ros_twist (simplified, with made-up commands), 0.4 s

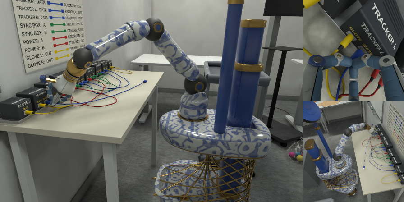R 644 302 829, 64 -3 -76, 26 -93 26, 1, tips 0 -10 133, 5 2 130, -8 5 133. Base. Camera 75 1070 1156, 18 -92 -35, -98 -19 1

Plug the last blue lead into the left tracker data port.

twist: {linear: {x: 0.015, y: 0.001, z: 0.002}, angular: {x: 0.00, y: -0.14, z: 0.01}}
gripper: {position: 0.000}
thumb: {thumb_x: 0.000, thumb_y: 0.000, thumb_z: 0.000}
index: {index_x: -0.003, index_y: 0.000, index_z: 0.000}
middle: {middle_x: 0.002, middle_y: -0.003, middle_z: 0.000}
cmd_vel: {linear: {x: -0.001, y: 0.000}, angular: {z: 0.002}}
